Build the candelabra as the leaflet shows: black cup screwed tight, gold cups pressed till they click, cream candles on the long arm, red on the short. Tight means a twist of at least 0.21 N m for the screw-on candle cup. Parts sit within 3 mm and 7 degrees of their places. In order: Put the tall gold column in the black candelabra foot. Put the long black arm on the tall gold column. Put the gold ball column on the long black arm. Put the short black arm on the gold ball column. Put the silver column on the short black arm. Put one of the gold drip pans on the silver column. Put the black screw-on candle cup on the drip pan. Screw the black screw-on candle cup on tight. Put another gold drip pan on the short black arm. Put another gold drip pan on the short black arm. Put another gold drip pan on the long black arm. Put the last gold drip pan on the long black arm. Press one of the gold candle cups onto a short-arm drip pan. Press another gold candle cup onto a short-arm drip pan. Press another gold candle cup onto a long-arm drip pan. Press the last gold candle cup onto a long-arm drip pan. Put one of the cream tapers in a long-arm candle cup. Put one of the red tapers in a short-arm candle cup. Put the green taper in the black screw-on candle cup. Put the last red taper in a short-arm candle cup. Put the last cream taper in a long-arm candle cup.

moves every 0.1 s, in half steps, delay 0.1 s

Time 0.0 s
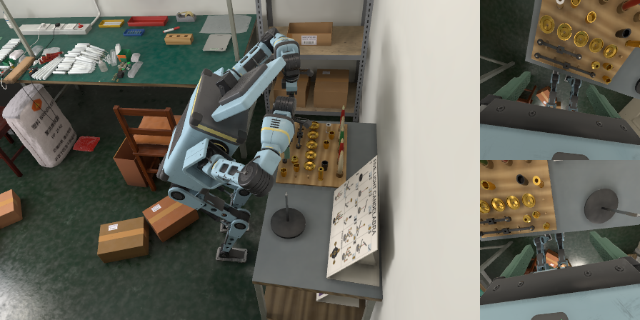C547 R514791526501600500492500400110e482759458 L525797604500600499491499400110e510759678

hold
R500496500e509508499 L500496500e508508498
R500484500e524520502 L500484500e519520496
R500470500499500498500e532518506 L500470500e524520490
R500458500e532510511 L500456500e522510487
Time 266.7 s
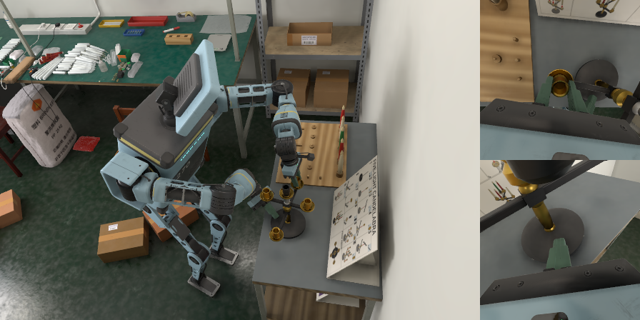C547 R497854483559554440429501430000e450779454 L522828507519598492462499407029e514772589

L503536496
L503540496
L503546496
R506504497500500500500 L506504497500500502500
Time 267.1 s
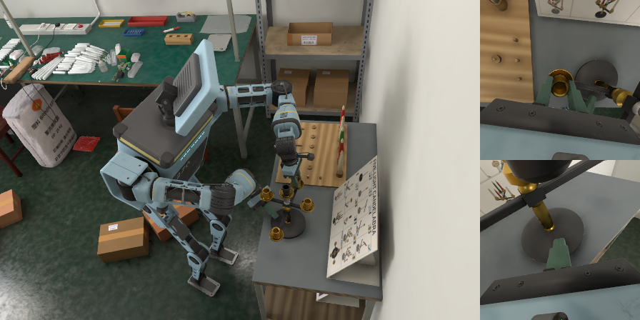C547 R497854483559554441429501430000e450779454 L522828507519598491462499407029e514773589

L505504497502500502500
R507504495502500502500
hold
hold
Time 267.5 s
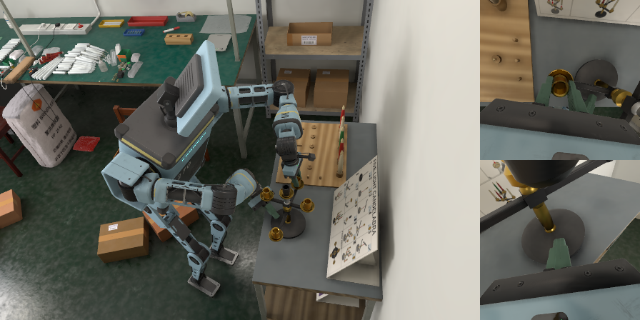C547 R498854483559554440429501430000e451779455 L522828507518598492462499408029e514772589

hold
hold
L500504500
L498500500
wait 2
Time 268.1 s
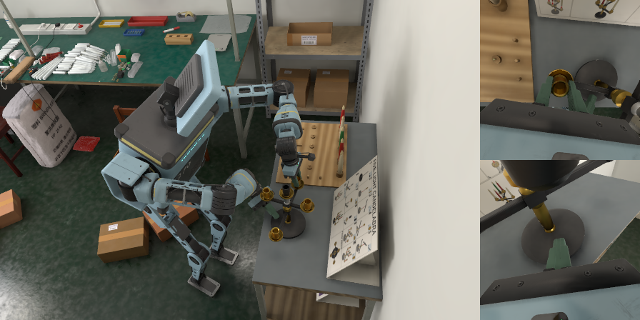C547 R498854483559554441429501430000e451778454 L522828507519598492462499407029e514772589

hold
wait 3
R500512500502500502500 L502500498500502502500
R498520498501500504500 L505500497500504502500
R496526497
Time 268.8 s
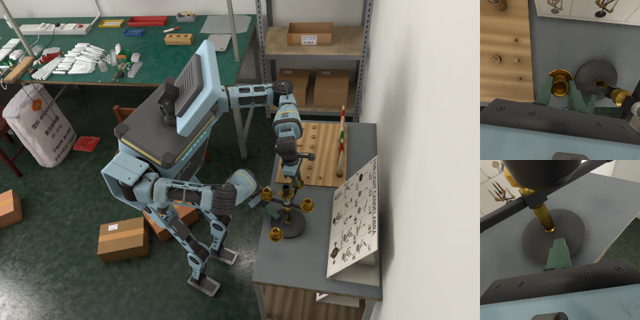C547 R498854483559554440428501430000e451778454 L522828507518598492462499408029e514772589

R498530498503500506500
R499530496
hold
L502500498
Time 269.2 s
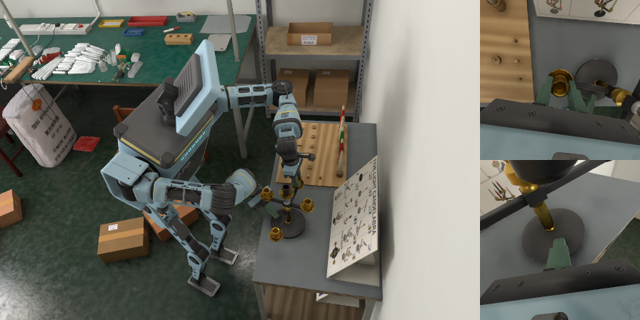C547 R497854483559554440428501430000e451779455 L522828507518598491461499408029e514772589

R501530494 L500500500500498500500
hold
hold
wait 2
L500500498500500500517
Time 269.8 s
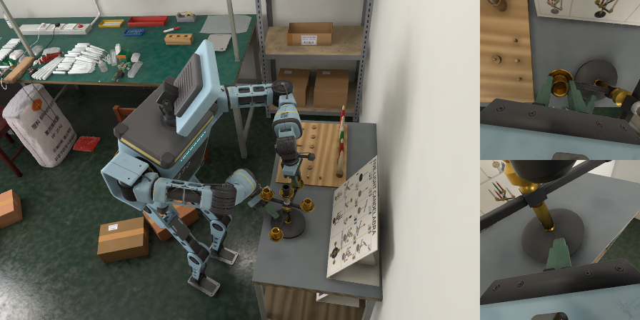C547 R498854483559554440428501430000e451779455 L522828507518598491462499408029e514772589

hold
hold
L504502499
R499522496 L504498499
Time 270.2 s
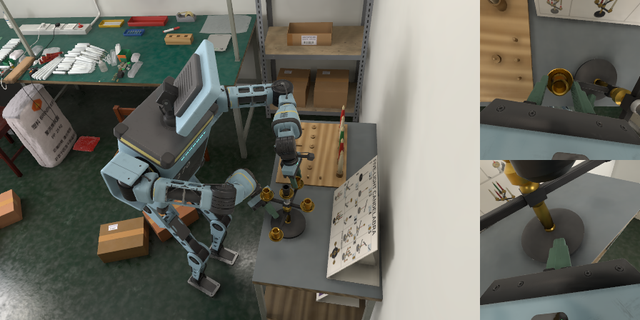C547 R497854483559554440428501430000e451779455 L522827507519598491462499408046e514772589

R495500503501500504500 L502488500
R493482507500500500500 L498472502
R491470505 L492454503
R485474494 L491450507
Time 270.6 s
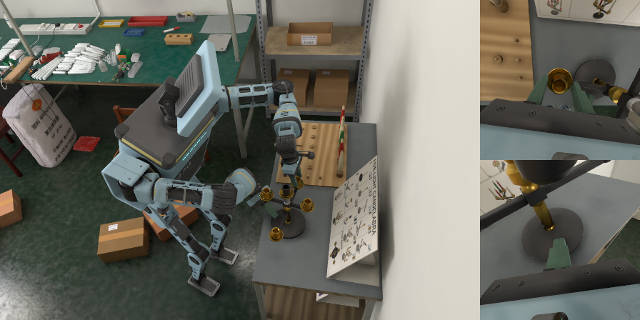C547 R497854484559554440428500430000e451778455 L522826507518598491462499408046e514771589

R478484469 L495464509
R471492444500502500540 L508484515
R464496420500506500540 L528494528500500498500
R458496405500512500540 L548502545497498492496
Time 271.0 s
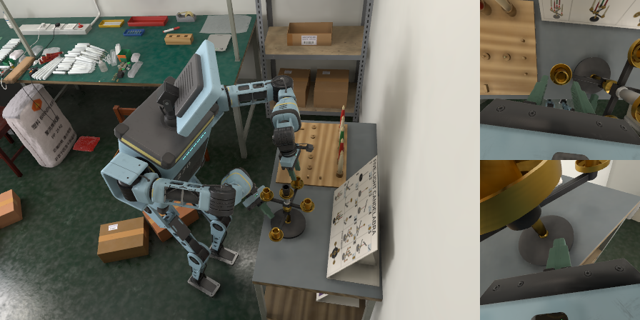C547 R492848478559554440428501430002e450773448 L521816509518598491462499408046e514767591

R455498399500516500534 L567510558494498483500
R453498399500518500500e468492425 L578518561491498479500
R453498399498520500500 L585528556489498474500
R456500397498522500500 L588536552490498472500
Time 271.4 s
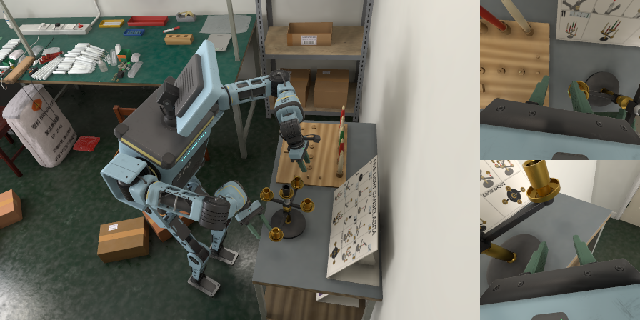C547 R483847457553554434421501438050e444770432 L535817520529595487463499407042e511768604

R455500399500522500500 L588540548490498470500
R455502399500522500500 L587544546490498472500e478516543
R455502399500520500500 L585548542489498474500e482516532
R455502399500520500500 L580546535491496477500
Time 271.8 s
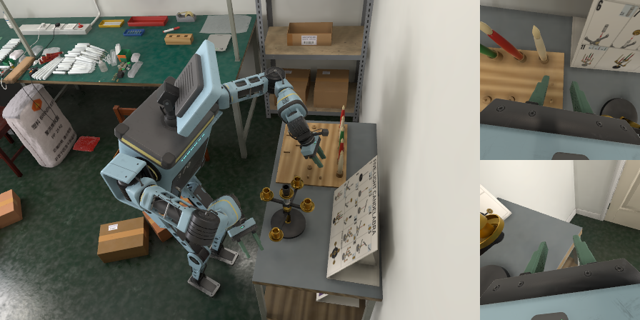C547 R473847434542553426413501452050e435767418 L554826531548586481464499407042e506772615

R453502399500520502500 L565544527495498481500
R457502403500518502500 L546536516496498487500
R460498410500514500500 L527526508
R466498423500510500500 L512516502498500498500
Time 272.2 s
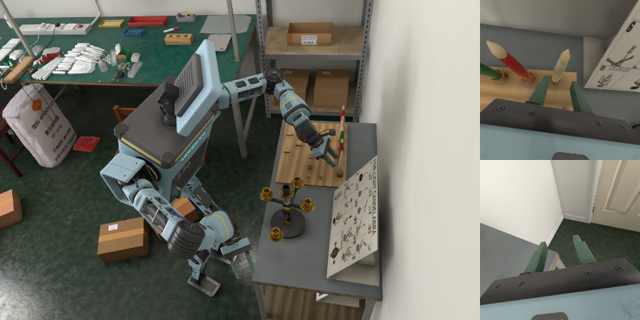C547 R465847415532553422407501463050e424763406 L567834537559578478465500406042e504776618

R477498446500506500500 L504506499
R486498470500504500500e470504480
R493500489e482510487
hold
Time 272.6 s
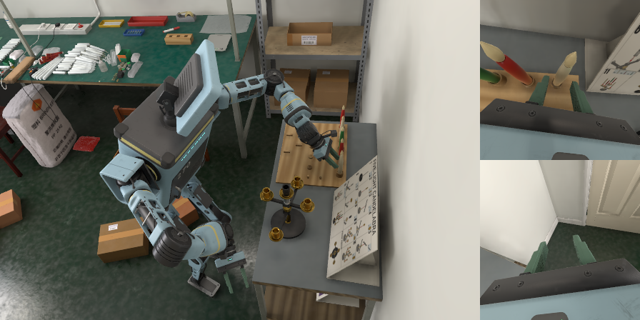C547 R459847400527553420405501469050e414761399 L570836537560576477466499406042e504777618

hold
hold
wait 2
L498500502
L496500501
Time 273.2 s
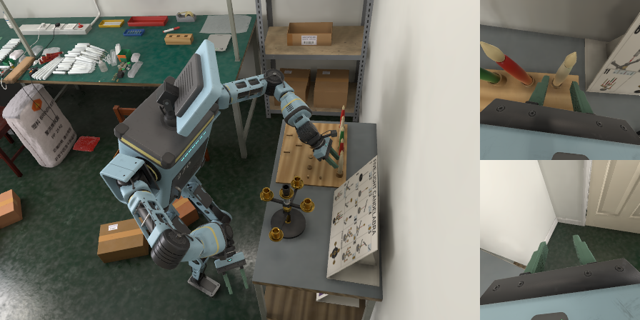C547 R458847400526553420405501470050e414762398 L570836537560576477466499406042e504777618

hold
hold
L502502500
L506508499
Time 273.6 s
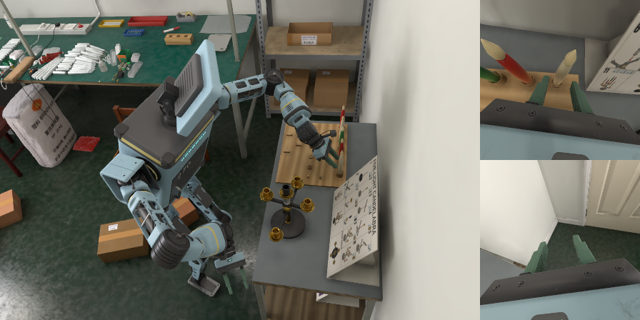C547 R458847400526553420405501470050e414762398 L569836537560576477466499406042e504777618

L510516497
L515528496
L521536493
L519536493
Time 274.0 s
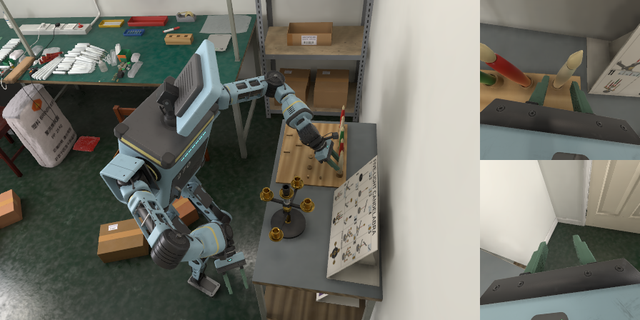C547 R458847400526553420405501470050e414762398 L572841537560577477466499406042e505779616

L517528494
L510522497
L508516497
hold
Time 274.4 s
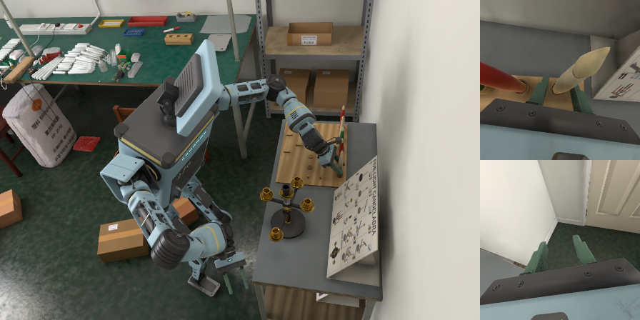C547 R458847400526553420405501470050e414762398 L575847536560576477466499406042e506782613

hold
hold
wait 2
L500500500500500498471
hold
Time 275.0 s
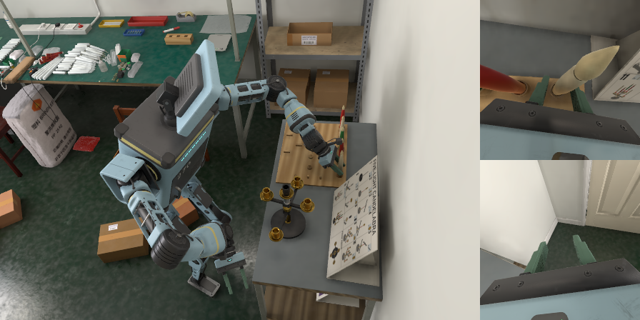C547 R458847400526553420405501470050e414762398 L576847535560576477466499406042e506782612

hold
hold
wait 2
L500494500500500502493
L500482500500500502504
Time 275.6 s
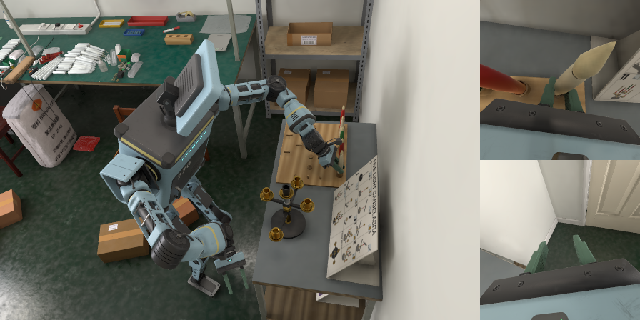C547 R458847400526553420405501470050e414762398 L576847535561576477466499406019e506782612

L500466500
L500456500
L498456498
L497462495
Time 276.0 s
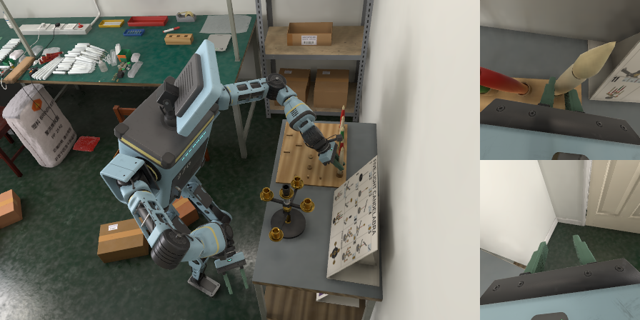C547 R458847400526553420405501470050e414762398 L576841535560576477466499406019e506780613

L493460491
L488452484e504478499
L478442469e507476493
L464434453e513474480
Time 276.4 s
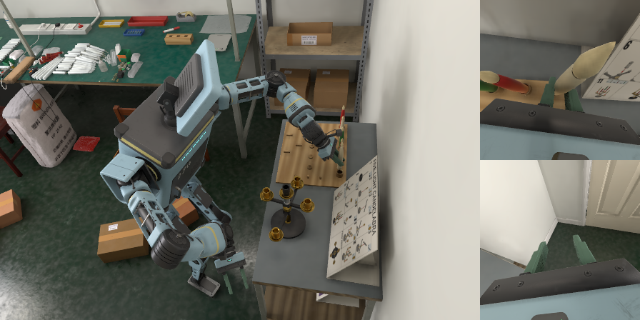C547 R458847400526553420405501470050e414762398 L574831533560576477466499406019e506776614

L452432439e516478470
L447436430
L446444426
L446446426
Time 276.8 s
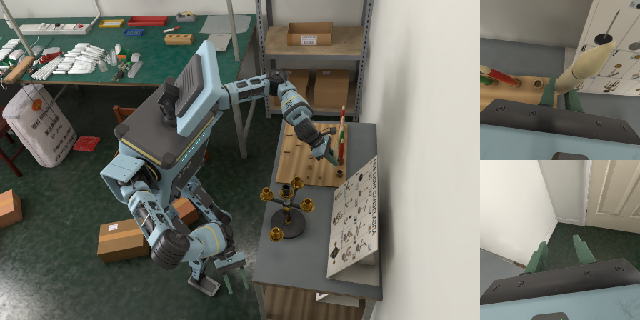C547 R458847400526553420405501470050e414762398 L564817521560576477466499406019e510771608

L444452426
L442454421
L442454419
L444456422
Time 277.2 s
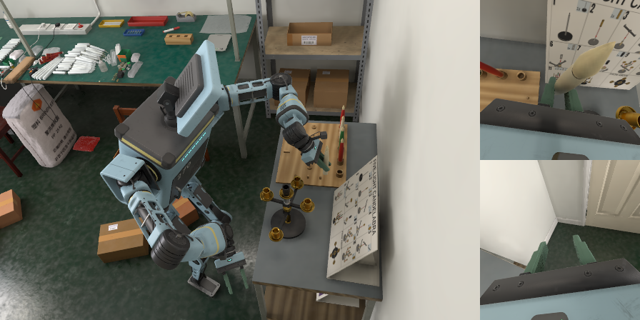C547 R458847400526553420405501470050e414762398 L552807505560576477466499406019e513768594

L444456422
L444456420
L440462419500502500500
L441468417
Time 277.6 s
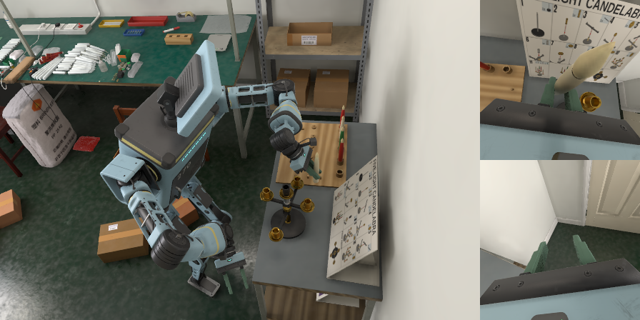C547 R458847400526553420405501470050e414762398 L541798490560577477466499406019e515763577

L437480417
L430496420
L428510423
L427520427
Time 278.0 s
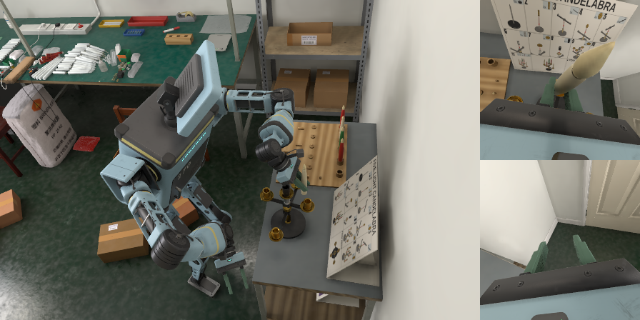C547 R458847400526553420405501470050e414762398 L526793470560577477465500406019e512760557

L425528429
L423532431
L428534436
L435536443
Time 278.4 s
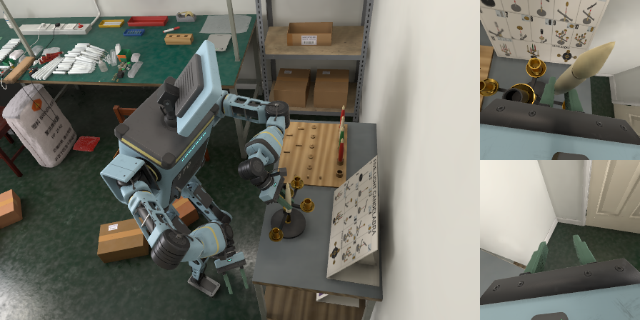C547 R458847400526553420405501470050e414762398 L509798455560577477465500406019e505762539

L447534456
L465526473
L484522488
L495522495
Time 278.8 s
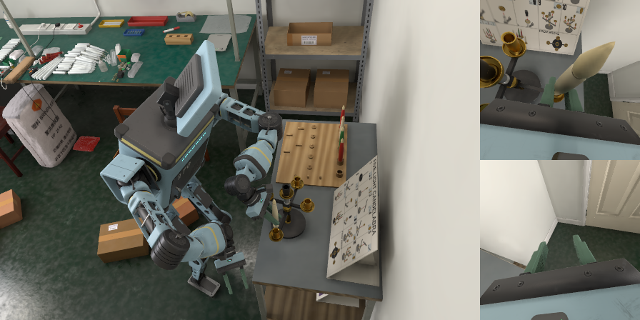C547 R458847399526553420405501470050e414762398 L498805445560577477465500406019e498765528

L498520498
L500510500
hold
hold
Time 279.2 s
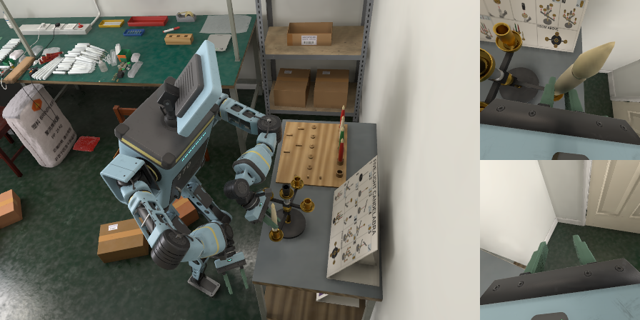C547 R458847400526553420405501470050e414762398 L497809444560577477465500406019e497767527

hold
hold
L502498500
hold
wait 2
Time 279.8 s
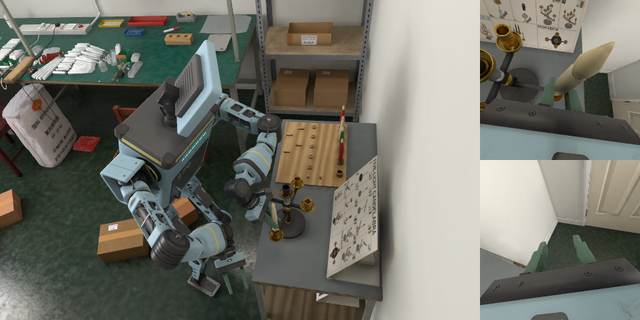C547 R458847400526553420405501470050e414762398 L497809444560577477465500406019e497767527

hold
L500500498
L500502498
L500508498
L500510500
L500510500
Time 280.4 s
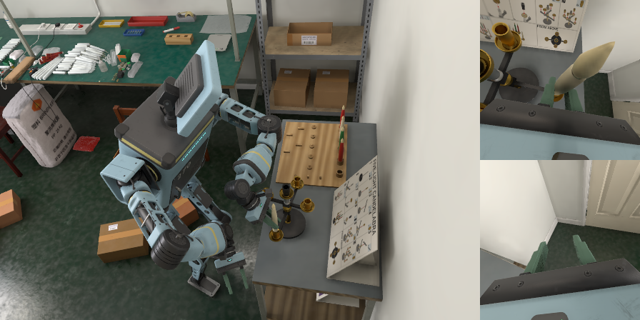C547 R458847400526553420405501470050e414762398 L498809444560577477465500406019e497767527

L500510500
L500510500
L500510500
L500510500
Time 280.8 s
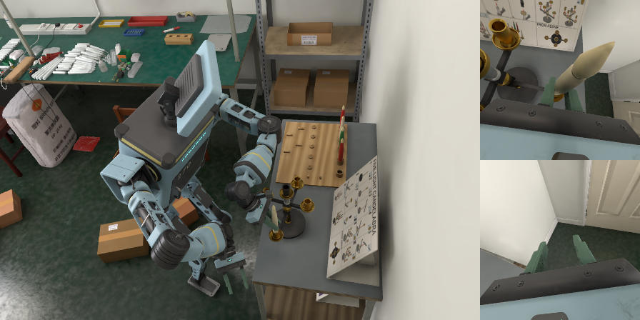C547 R458847400526553420405501470050e414762398 L498812444560577477465500406019e497768527

L500510500
L500512500
L500510500
L500510500
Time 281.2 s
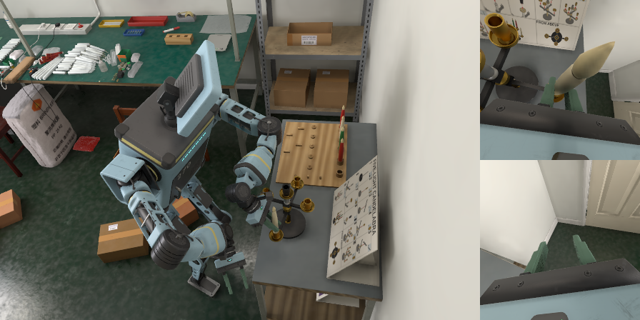C547 R458847400526553420405501470050e414762398 L498814444560577477465500406019e497769527

L500510500
L500510500
L498508500
L498510500
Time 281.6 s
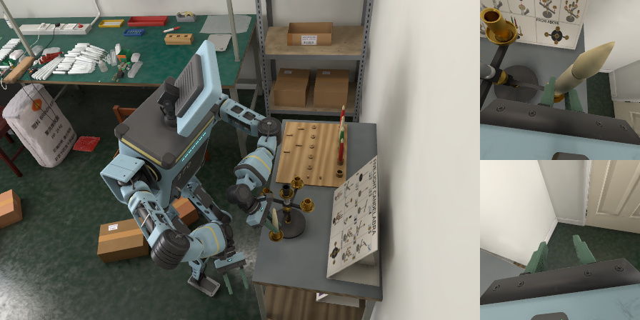C547 R458847400526553420405501470050e414762398 L498816444560577477465500406019e497770527

L500508500
L500504500
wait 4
L500502500
hold
hold
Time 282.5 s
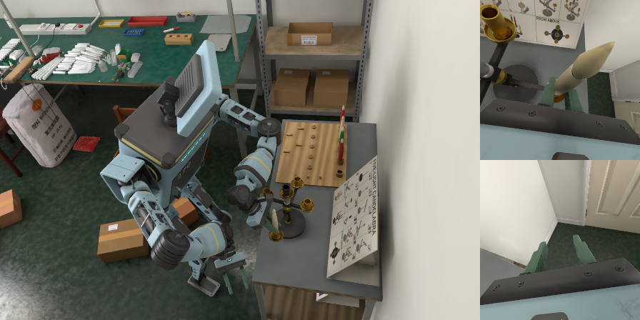C547 R458847400526553420405501470050e414762398 L498818444560577477465500406019e497771527

hold
L500504498500500502517
hold
L500502500
hold
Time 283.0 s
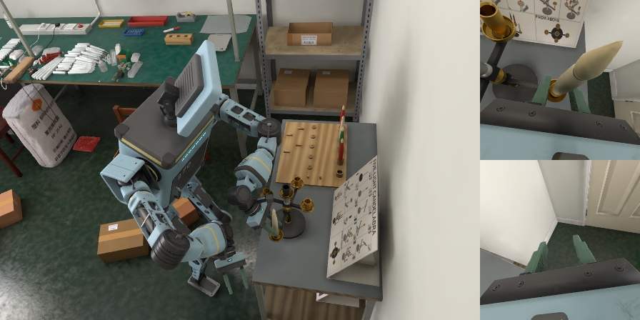C547 R458847400526553420405501470050e414762398 L498818444559577477465500406035e497772527

L496494501
L485488504
L475482509
L468478514
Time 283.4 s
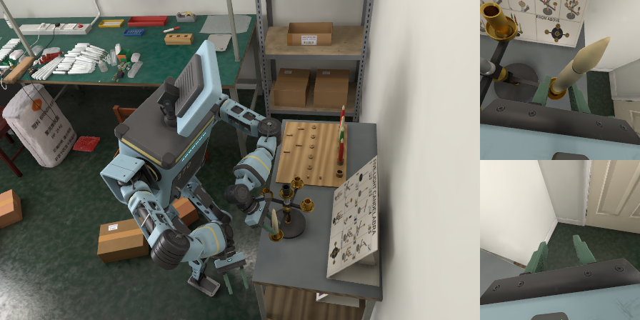C547 R458847400526553420405501470050e414762398 L496817445559577477465499406036e497771527

L467474518
L469472520
L472470528500500498500e505464507
L474466543e510440516
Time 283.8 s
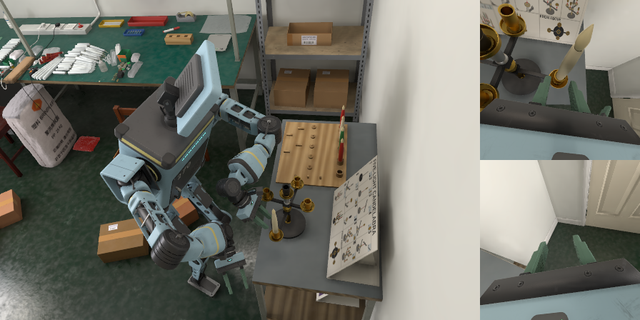C547 R458847400526553420405501470050e414762398 L488811449560577477465499406036e497768527

L485464563500500500507e520434533
L503470579e531434555
L520478592e539452572
L533484595e543476585
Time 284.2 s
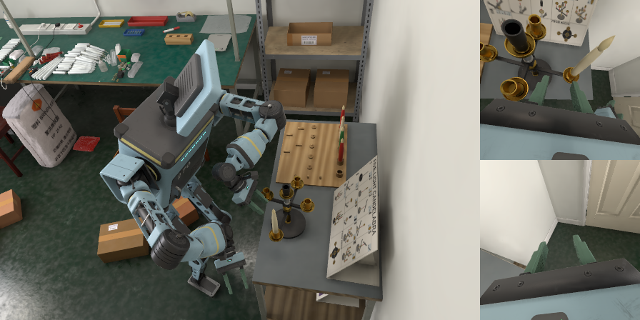C547 R458847400526554420405501470050e414762398 L487804463560576476464499407043e501755534

L543492597e542488595
L549498598
L551502596
L552510592
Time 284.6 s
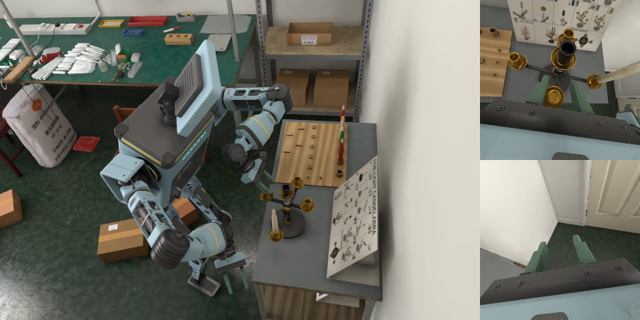C547 R458847400526553420405501470050e414762398 L496802484560577477464499407043e510751554

L555514588
L559518587
L561522583500498500500
L564526579
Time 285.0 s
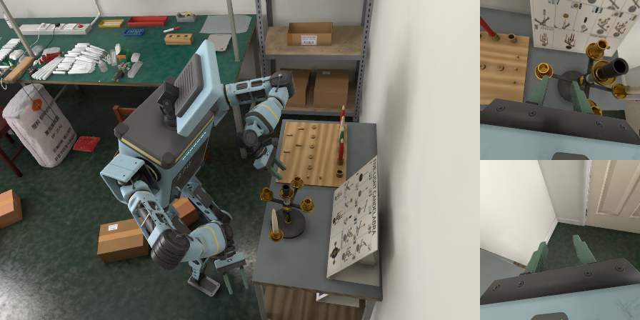C547 R458847400526553420405501470050e414762398 L507805501560577477465499407043e514753579

L566530576
L569532574
L573532571
L576532567
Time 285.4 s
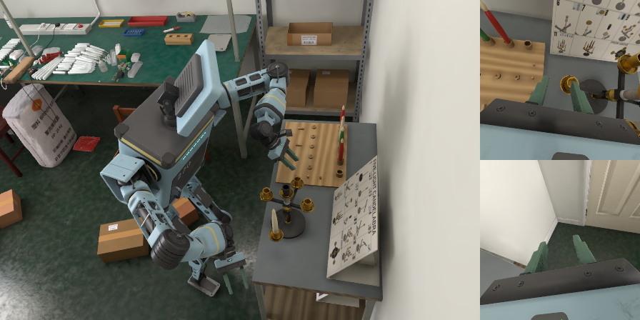C547 R458847400526553420405501470050e414762398 L521811518560577477465499406043e511759604

L576534565
L576534563
L578536561
L578536561
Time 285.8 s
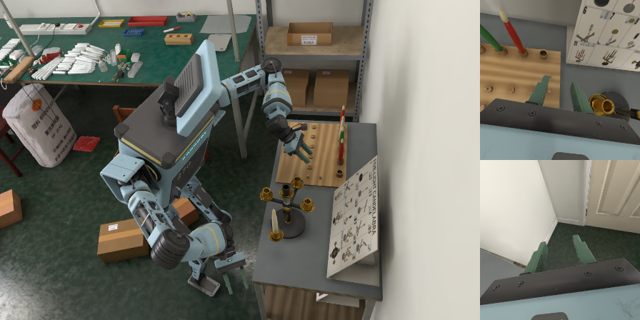C547 R458847400526553420405501470050e414762398 L538818532560577477465499406043e504763621

L579536559
L579538557
L579540555
L579540555e495504505
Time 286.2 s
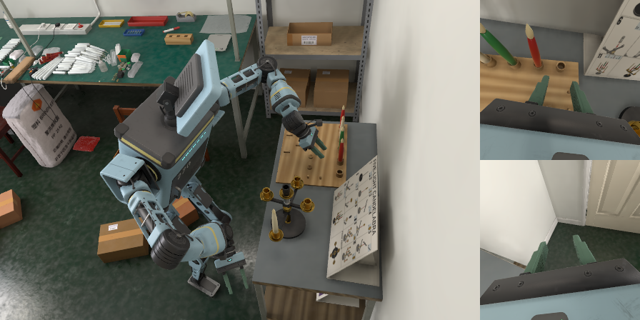C547 R458847400526553420405501470050e414762398 L557827546560576477465499406043e498766629

L570536548
L558530534
L538526519
L521518509
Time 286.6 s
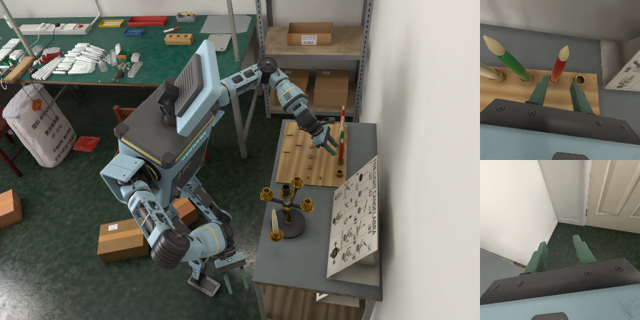C547 R458847400526553420405501470050e414762398 L571834555560576477465498406043e498768629

L510510503500498498500
hold
L500500498500500500500
hold
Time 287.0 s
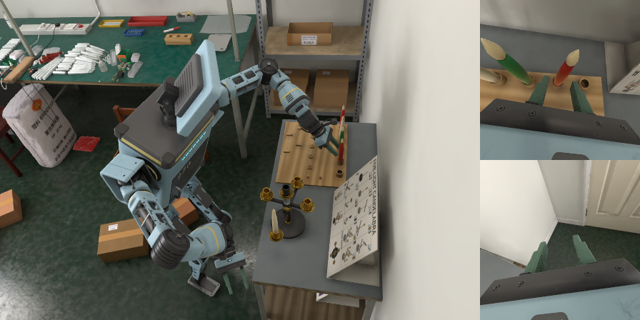C547 R458847400526553420405501470050e414762398 L574837556561576477466499406043e499769628

hold
L504506499
L508516497
L515528494
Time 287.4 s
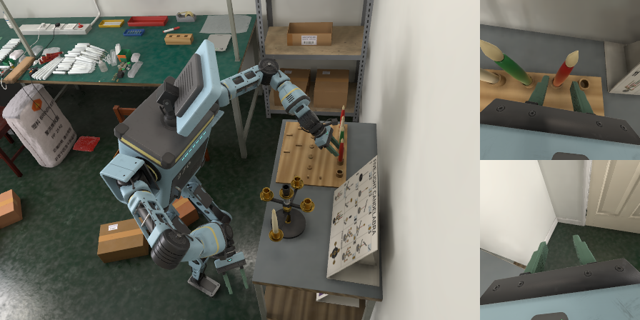C547 R458847400526553420405501470050e414762398 L574838555561576477466499406043e499769628

L521534493
L519532493
L515528494
L511520495
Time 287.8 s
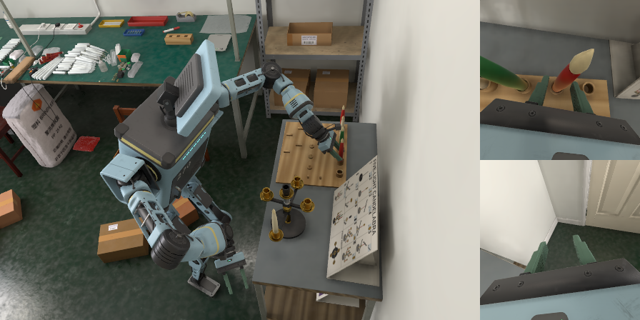C547 R458847400526554420405501470050e414762398 L578844554561576477466499406043e502771623

L508514499
L504508499
hold
L500500500
